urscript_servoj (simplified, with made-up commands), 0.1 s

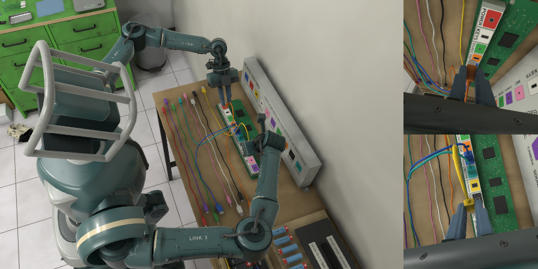R joints 90 20 -96 79 -70 59 -38, 523 31 113, 0 52 -86, 100 0 0, 15. L joints 92 55 -98 82 -59 71 -70, 519 250 110, 0 -52 -86, 100 0 0, 15. Torso joints 343. Base. Camera 155 -513 1112, 19 53 -82, 94 -33 0
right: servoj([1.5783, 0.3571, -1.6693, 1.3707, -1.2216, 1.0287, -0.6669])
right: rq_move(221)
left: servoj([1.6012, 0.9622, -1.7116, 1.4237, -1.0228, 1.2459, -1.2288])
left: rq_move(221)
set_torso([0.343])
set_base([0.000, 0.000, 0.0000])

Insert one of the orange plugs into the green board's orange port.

right: servoj([1.4768, 0.3622, -1.5939, 1.3339, -1.1700, 0.9337, -0.7731])
right: rq_move(255)
left: servoj([1.5171, 0.9396, -1.6618, 1.3566, -0.8781, 1.2019, -1.3365])
left: rq_move(255)
